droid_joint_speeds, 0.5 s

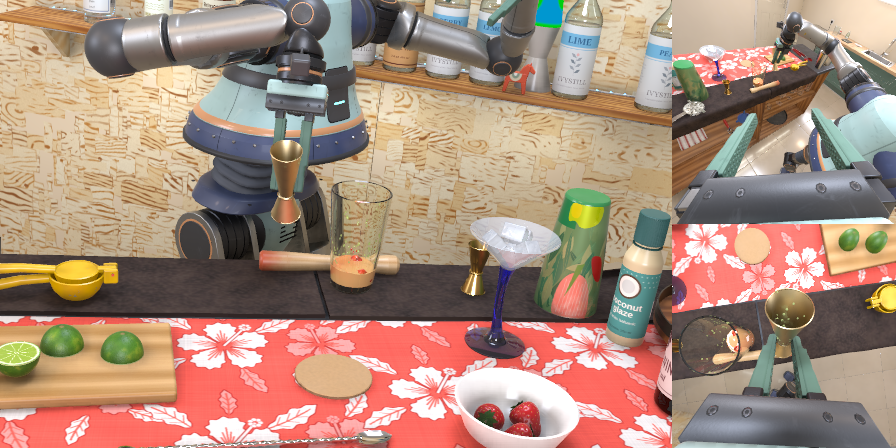R joints 113 83 -96 113 -103 103 85, 391 -466 155, 20 -31 -93, -85 -52 -1, 21. L joints 71 39 -21 110 -60 88 5, 352 83 353, -5 -89 -45, -94 -11 32, 80. Torso joints 395. Camera 1097 -1381 576, -52 77 -38, 80 59 10

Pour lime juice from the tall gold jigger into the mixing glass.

[-0.31, 0.25, -0.22, 0.34, -0.96, -0.30, 0.27, 1.00, 0.00, 0.00, 0.00, 0.00, 0.00, 0.00, 0.00, 0.00, 0.000]
